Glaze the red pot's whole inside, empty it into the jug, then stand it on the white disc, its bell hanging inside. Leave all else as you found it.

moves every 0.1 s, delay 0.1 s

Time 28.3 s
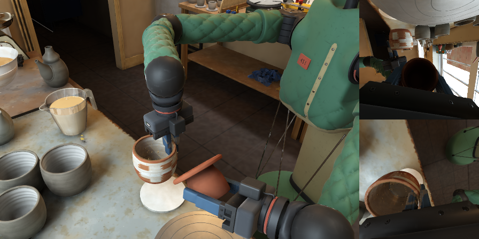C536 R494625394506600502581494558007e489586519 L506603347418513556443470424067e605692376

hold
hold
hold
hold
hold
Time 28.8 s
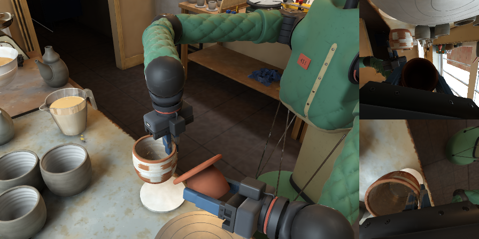C536 R494625394506600502581494558007e489586519 L506603347418513556443470424067e605692376

hold
hold
R504502499501500501500
R507508497
R511516494502500501500
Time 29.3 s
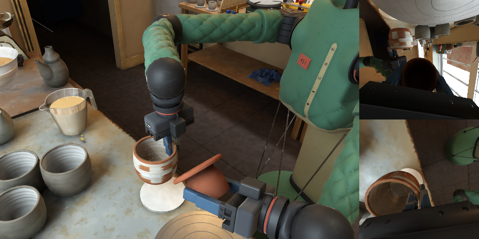C536 R495626394505600503581494558007e489586518 L506603347418513556443470424067e605692376

R511520494e505518483
R508521496
R503519499
R501514501
R501511501
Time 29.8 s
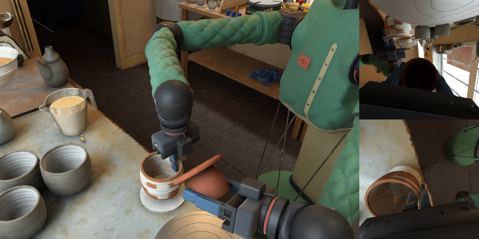C536 R498638391505600505581493558007e490592515 L506603347418513556443470424067e605692376

R501507502
R501506502500500500535
hold
hold
hold
